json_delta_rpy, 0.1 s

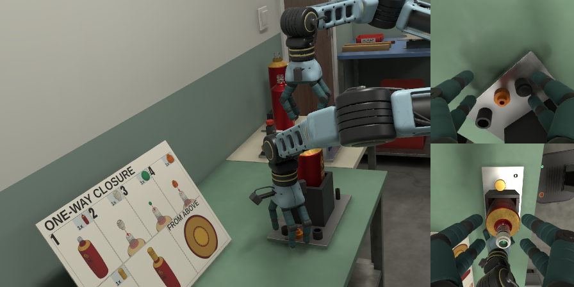R 501 -23 283, 0 0 -100, -99 12 0, 47, tips 19 -32 131, 19 32 131, -19 32 131, -19 -31 132. L 533 125 34, 0 0 -100, 62 -79 0, 71, tips 19 44 131, 19 -43 131, -19 -44 131, -19 44 131. Base. Camera 276 1145 673, 35 -87 -35, -94 -33 -14

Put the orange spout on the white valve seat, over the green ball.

{"right": {"position": {"x": 0.3, "y": -14.4, "z": -17.3}, "rotation": {"roll": 0.7, "pitch": -0.1, "yaw": 0.0}, "grip": 0.43}}
